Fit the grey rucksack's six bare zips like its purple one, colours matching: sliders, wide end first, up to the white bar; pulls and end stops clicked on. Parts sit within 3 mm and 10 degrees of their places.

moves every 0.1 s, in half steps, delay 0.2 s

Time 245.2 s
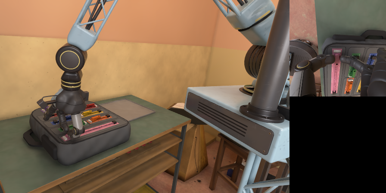C518 R441590405491599509427487568013t500481658i530621660m500517661r470618663e512424397

Rr500505496
Rr500504496
R502490501i500501499
R502470501
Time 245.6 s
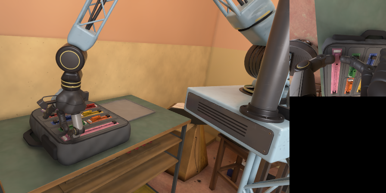C518 R441590405491599509427487568013t500481658i530624657m500516660r470623659e512424397

R504444505
R508420513
R521416531t500497500m500504500
R538428559t500494500m500507500
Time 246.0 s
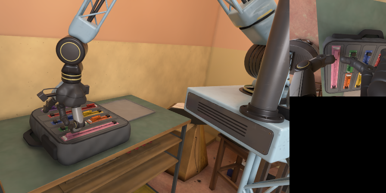C518 R442582405491599509428487568013t500481658i530625657m500516660r470624657e516420397

R553450583t500490500m500510500
R559472597t500489501m500511500
R564484601
R567490603t500495500
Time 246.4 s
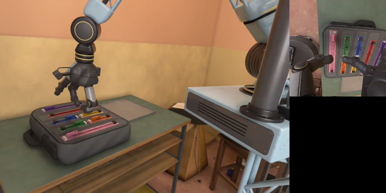C518 R452568421490599509427487568030t500472658i530625657m500526660r470624657e530408407

R566490605
R566490605
R564490604
R567490603
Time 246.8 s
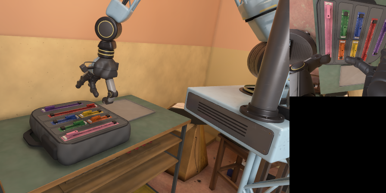C518 R465566442490599508427487567039t500468658i530625657m500530660r470624657e539404419

R566490602
R566490602
R564490604
R566490605
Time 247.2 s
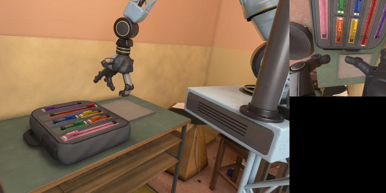C518 R479564464490599508427487567040t500467658i530625657m500531660r470624657e548401429

R566490602
R564490598
R557492588503500500500
R543494565
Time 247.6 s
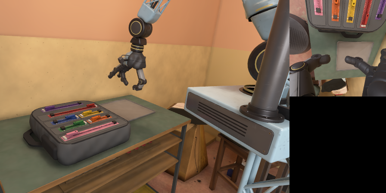C518 R492562485490599508427487568040t500467658i530625657m500531660r470624657e557400440

R525496539
R511498518
hold
hold
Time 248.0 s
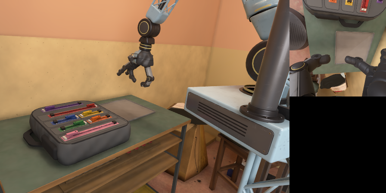C518 R499561494490599509427487567040t500467658i530625657m500531660r470624657e561400443

hold
hold
hold
hold
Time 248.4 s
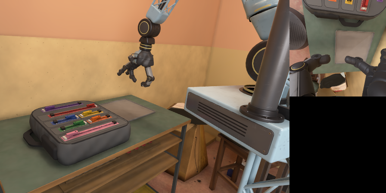C518 R499561495490599509427487567040t500467658i530625657m500531660r470624657e561400443

hold
hold
hold
hold
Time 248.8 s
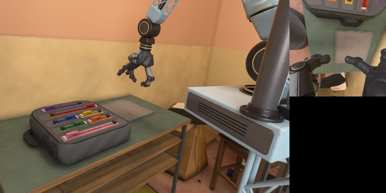C518 R499561494490599509427487567040t500467658i530625657m500531660r470624657e561400443

hold
hold
hold
hold
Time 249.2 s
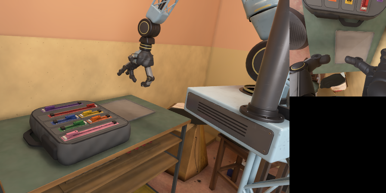C518 R499561494490599509427487567040t500467658i530625657m500531660r470624657e561400443

done
